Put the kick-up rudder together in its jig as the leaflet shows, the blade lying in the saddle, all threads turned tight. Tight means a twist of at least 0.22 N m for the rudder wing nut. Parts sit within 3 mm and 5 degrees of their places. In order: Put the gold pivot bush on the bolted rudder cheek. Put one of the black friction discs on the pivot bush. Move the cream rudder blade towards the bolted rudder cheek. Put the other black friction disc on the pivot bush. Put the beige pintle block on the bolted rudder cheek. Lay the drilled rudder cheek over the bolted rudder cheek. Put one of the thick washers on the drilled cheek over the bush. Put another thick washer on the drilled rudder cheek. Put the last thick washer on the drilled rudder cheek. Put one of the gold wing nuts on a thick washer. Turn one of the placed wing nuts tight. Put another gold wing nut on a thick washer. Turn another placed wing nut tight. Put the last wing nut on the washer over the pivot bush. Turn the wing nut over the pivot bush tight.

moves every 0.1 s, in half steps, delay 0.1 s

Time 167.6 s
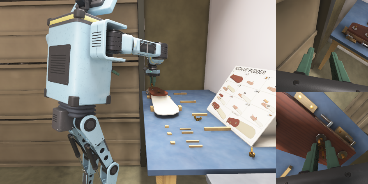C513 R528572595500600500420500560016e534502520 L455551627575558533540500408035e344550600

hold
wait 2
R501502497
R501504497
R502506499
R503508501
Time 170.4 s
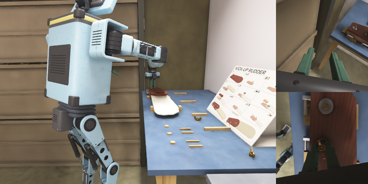C513 R528577594500600500597500522016e534507519 L455551627575558533540500408035e344550600

R497500504499602503500
R497500504499602503500
R498500505500602500500
R498500505500602500500
R500500504501604502500
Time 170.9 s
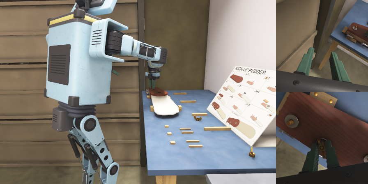C513 R528577595500600499573499432016e533509519 L455551627575558533540500408035e344550600

R500500504501604502500
R502500504500602500500
R502500504500602500500
R502500504500602500500
R504502503500602500500
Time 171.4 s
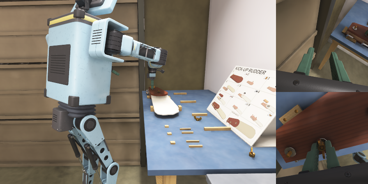C513 R528577595500600500475500403016e533511519 L455551627575558533540500408035e344550600

R504502503500602500500
R503502501500596500500
R503502501500560500500
R503502501500522500500
hold
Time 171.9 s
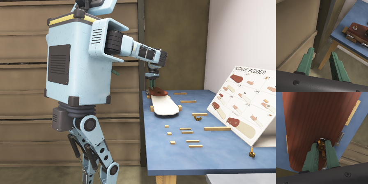C513 R528577595500600500417500445016e533512519 L455551627575558533540500408035e344550600

hold
R503502501500498500532
hold
hold
hold
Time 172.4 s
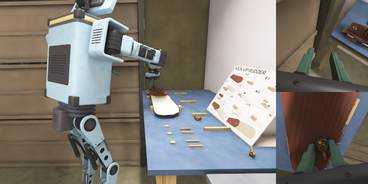C513 R528577595500600500416500446044e533512519 L455551627575558533540500408035e344550600

R500496496
R497488474
R497480452
R487486450e534492457
R473496462
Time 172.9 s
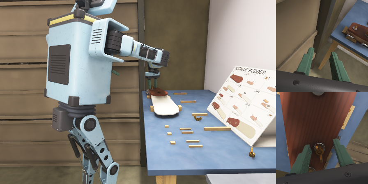C513 R528575590501600500416501446048e537512513 L455551627575558533540500408035e344550600

R460502485
R454502504
R456500524
R465500540
R484500550
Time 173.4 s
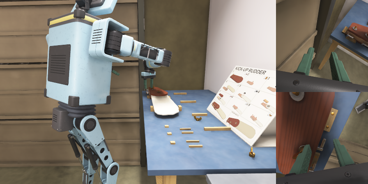C513 R518574587501600500416501446048e537512512 L455551627575558533540500408035e344550600

R503500548
R525500534
R540500519
R546500498
R544500476
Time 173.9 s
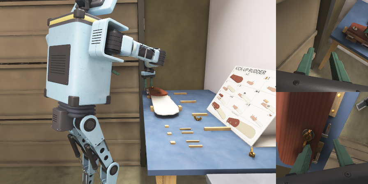C513 R520574597500600500416500446047e531511521 L455551627575558533540500408035e344550600

R533500460
R518500449
R497502452
R476502463
R461502482
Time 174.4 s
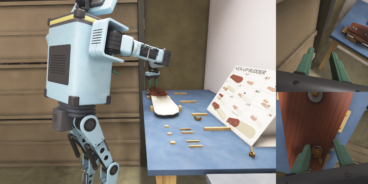C513 R527574587500600500416501446048e538511511 L455551627575558533540500408035e344550600

R454502502
R456502524
R465500540
R483500548
R502500549
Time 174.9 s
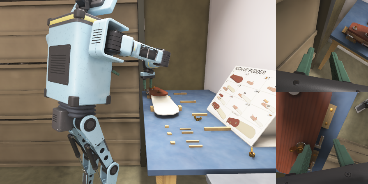C513 R517575589501600500416500446048e536513515 L455551627575558533540500408035e344550600

R524500537
R538498520
R544498497
R544500476
R534500461
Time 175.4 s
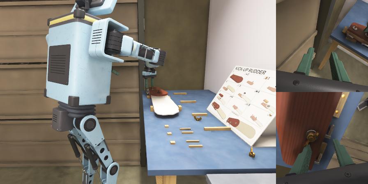C513 R523575597500600500416500446047e532511520 L455551627575558533540500408035e344550600

R519502451
R497502452
R476502463
R461502482
R454500502
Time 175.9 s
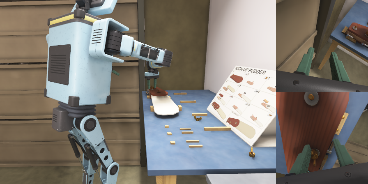C513 R525575586500600501416501446048e539512510 L456551627575558533540500408035e344550600

R456500524
R465500540
R483500548
R502500549
R523500538
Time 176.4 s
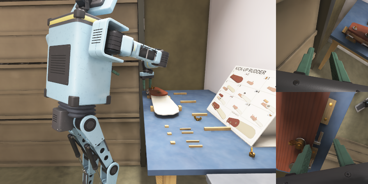C513 R516575592500600500416500446047e534513517 L455551627575558533540500408035e344550600

R536500521
R545500499
R545500478
R533500460
R519500456
